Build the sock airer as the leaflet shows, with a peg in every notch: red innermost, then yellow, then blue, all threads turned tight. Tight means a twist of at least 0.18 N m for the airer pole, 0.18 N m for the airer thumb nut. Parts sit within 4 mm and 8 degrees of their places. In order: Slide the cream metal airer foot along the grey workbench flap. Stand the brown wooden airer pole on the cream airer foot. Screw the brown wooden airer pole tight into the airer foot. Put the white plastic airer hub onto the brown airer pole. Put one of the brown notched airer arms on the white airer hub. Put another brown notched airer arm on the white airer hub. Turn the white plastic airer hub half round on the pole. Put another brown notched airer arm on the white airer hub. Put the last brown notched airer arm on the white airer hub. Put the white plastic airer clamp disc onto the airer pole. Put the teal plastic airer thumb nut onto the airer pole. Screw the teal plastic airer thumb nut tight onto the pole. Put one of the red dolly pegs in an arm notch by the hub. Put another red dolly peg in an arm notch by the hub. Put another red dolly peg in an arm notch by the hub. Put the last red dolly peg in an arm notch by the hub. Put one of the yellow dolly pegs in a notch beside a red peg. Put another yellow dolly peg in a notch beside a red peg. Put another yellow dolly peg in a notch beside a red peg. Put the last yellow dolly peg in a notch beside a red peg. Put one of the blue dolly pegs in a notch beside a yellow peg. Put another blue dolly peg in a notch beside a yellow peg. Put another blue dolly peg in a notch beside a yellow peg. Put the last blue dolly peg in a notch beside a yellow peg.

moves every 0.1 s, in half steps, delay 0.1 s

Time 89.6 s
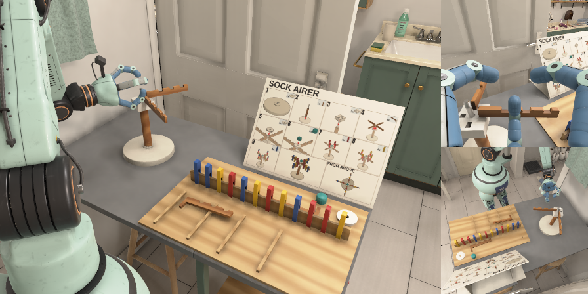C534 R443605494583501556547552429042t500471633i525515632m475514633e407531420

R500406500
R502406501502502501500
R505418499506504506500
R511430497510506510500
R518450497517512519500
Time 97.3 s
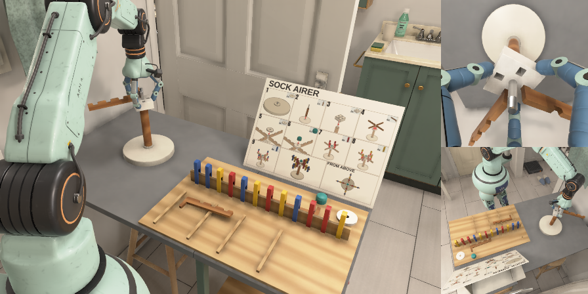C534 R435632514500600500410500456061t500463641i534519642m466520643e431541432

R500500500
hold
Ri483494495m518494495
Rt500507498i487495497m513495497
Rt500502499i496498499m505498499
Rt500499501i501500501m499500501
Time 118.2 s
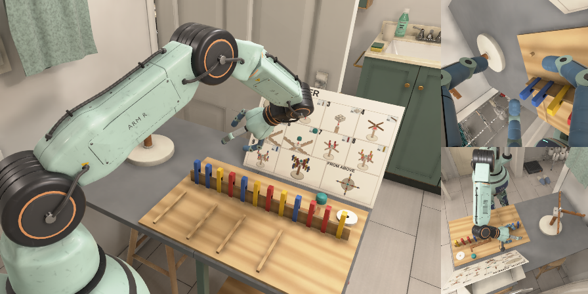C534 R514649481442573537508550414076t500455645i540523646m460523646e491558413

R600540431478474446500t500488502i509505501m491505501
R603542430476476445500t500482501i515508500m485508500
R599540433475476444500
R595540435476478445500
R579542447480482454500
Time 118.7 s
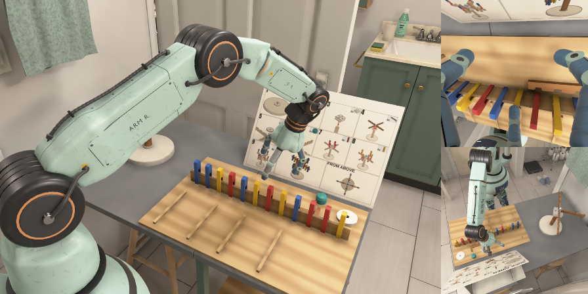C534 R543661461481598510546518413113t500434647i556532647m444532647e493558410

R554540462484486468500i501501500m499501500
R527526481490492481500
R507512495
hold
hold
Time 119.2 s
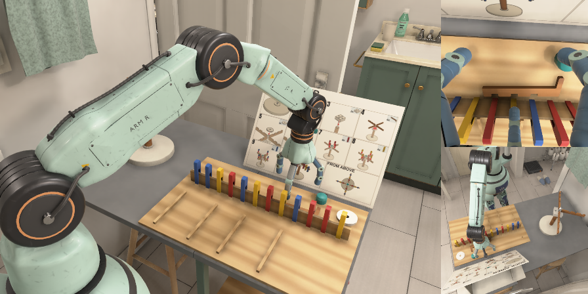C534 R553668454500600500554500416118t500433647i558533647m442533646e494559410

hold
hold
R500506500
R500512500
R499524497
R499532497
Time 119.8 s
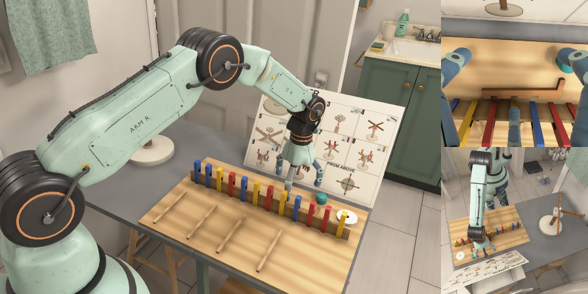C534 R553670454500600500554500416118t500433647i558533647m442533646e494560411

R499528497
R498520499
R499512502
R498506503
R496502511
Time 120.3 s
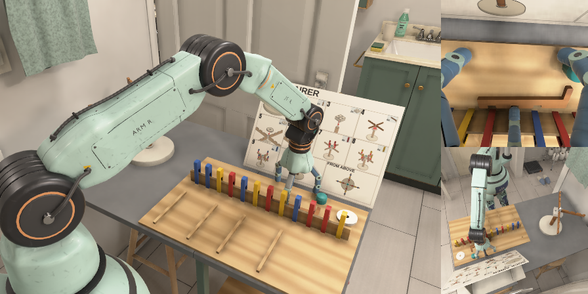C534 R553676454500600500554500416118t500433647i558533647m442533646e495563411

R494502518
R493502519
R492500521
R492500521
R492500521
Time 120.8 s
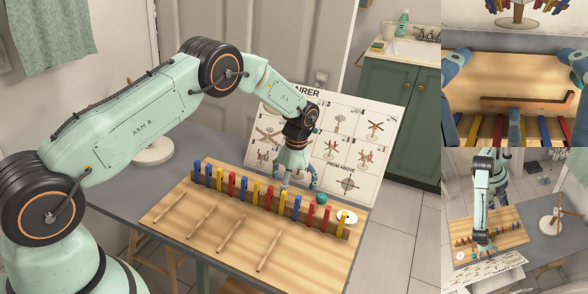C534 R551676458500600500555500416118t500433647i558533647m442534646e494565414

R492500521
R493500519
R495500513
R496498507
R499488502
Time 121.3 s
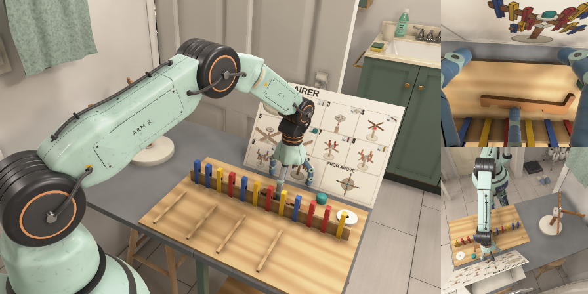C534 R550676463500600500555500416118t500433647i558533647m442534646e493567416

R500478500
R501478498
R500486500
R500494500
hold
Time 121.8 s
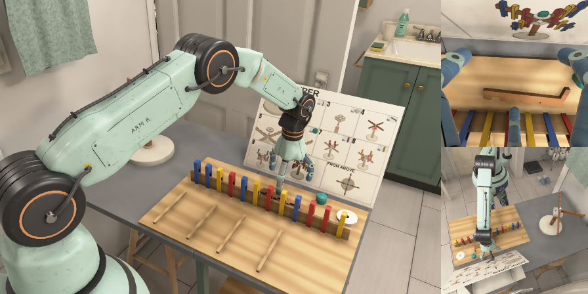C534 R549672463500600500554500416118t500433647i558533647m442534646e492564415

hold
hold
R500492500502496501500
R498484499500490500500t500507500i495497500m505497500
R498484496500472500500t500513500i490494500m511494500
R496490495500454500500i490494500m511494500
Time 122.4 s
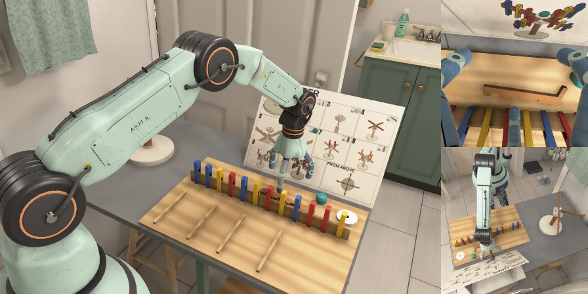C534 R549669463500600500560500420112t500437647i556532647m444532646e491562415

R496496495499444502500i490494500m511494500
R494500494499442502500t500503500i490494500m511494500
R494500494500442500500t500503500i490494499m510494498
R495500493500440500500t500505500i490494495m510494494
R496500495499440502500t500508500i490494491m510494490
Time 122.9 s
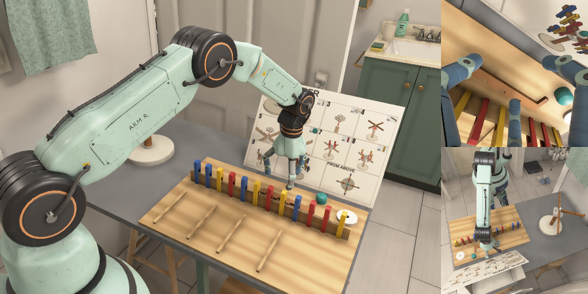C534 R548668461500600500592500461080t500447647i540523646m461523645e491560414

R496500495499440502500t500510497i488494487m511493488
R494500494499438502500t500512493i490494491m510494492
R494500494499440502500t500512489i492495495m505497496
R494500494500440500500t500512489i497498499
R494500494500440500500t500510492i497499499m503499499
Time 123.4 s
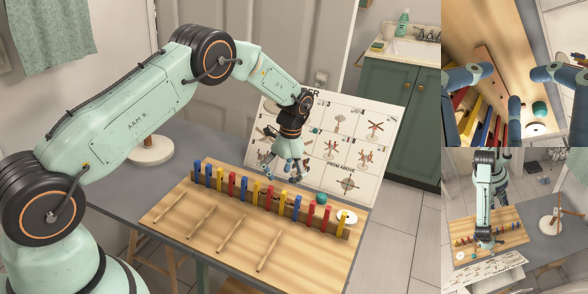C534 R546669460499600499598501517046t500464638i525514633m475514633e490559414

R495500493499442502500t500507496
R497500494499440502500t500500503i496498499m503498499
R496500495501440503500t500496504i494496497m505496497
R494500494501440503500t500497500i500499500m500499500
R494500494499440502500t500502497i502501501m499501501
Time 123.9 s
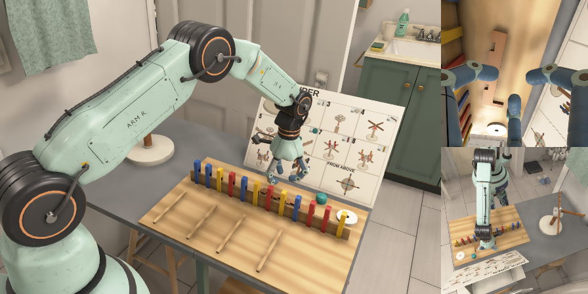C534 R545669458499600498574502568035t500469636i520511631m479512631e490557414

R494500494499440502500t500505497
R494500494501440503500m499501501
R496500495501440503500
R496500495501438503500
R494500494501440503500
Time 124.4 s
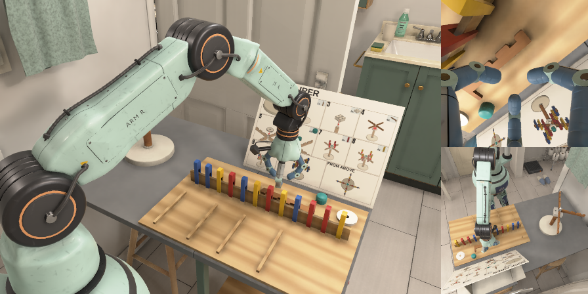C534 R544668456498600498525503597036t500474633i522513633m478513633e489556413

R495500493499440502500
R495500493499440502500
R492502493501444503500
R490504490501448503500
R486510485501464503500
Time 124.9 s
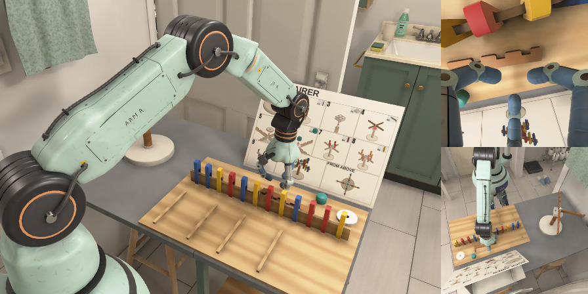C534 R542669454498600497470503595036t500474633i522513633m478513633e489555413

R485514482499484502500
R490510490
hold
R500500500500500500500
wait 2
R500506500
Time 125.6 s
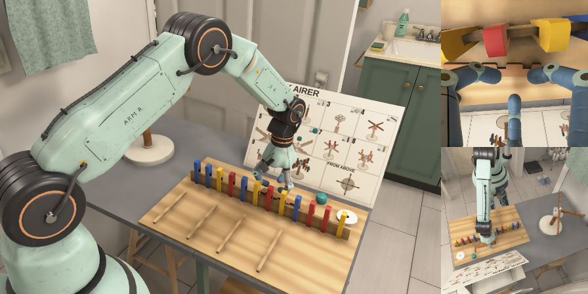C534 R539671452497600496459503591036t500474633i522513633m478513633e488553412

R500512500
R500522500
R498528499
R498532499
R498532499t500505500i495497500m504497500
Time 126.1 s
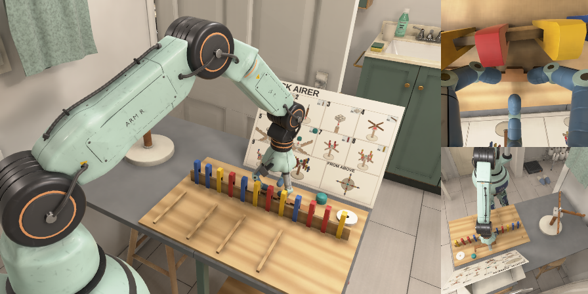C534 R539675451497600496459503591036t500474633i522513633m478513633e489556413

R500526500
R500514500t500505500m505497500
R499506497t500503500i495497500m505498500
Rt500498500i499500500m505498500
Rt500500499i497498498m503498498
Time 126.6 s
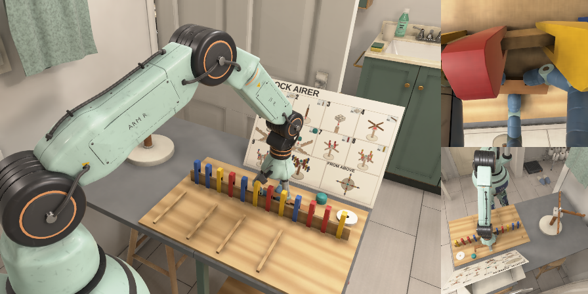C534 R539681451497600496459503591025t500479633i518510633m482510633e490559414

R500502500t500503498i494497496m505497496
Rt500506497i491495494m508496494
Ri492496495
hold
hold
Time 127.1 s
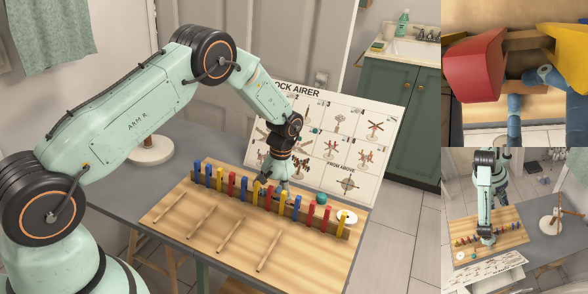C534 R539681451497600496459503591023t500479632i517509632m483509632e490559414

hold
Ri493497496
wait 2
R500490500
R502476501
R501458503
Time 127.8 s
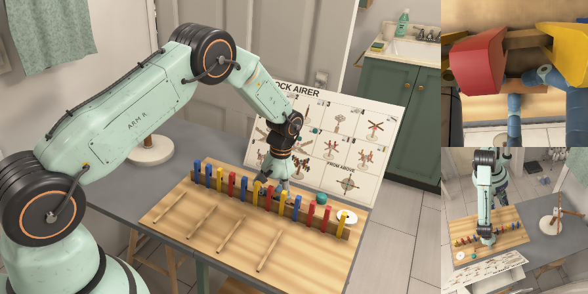C534 R539679451497600496459503591023t500479632i517509632m483509632e490559414

R500442504497496501500
R484432512490486501500
R463432520479472500500
R432440534463452497500
R405450544451434493500
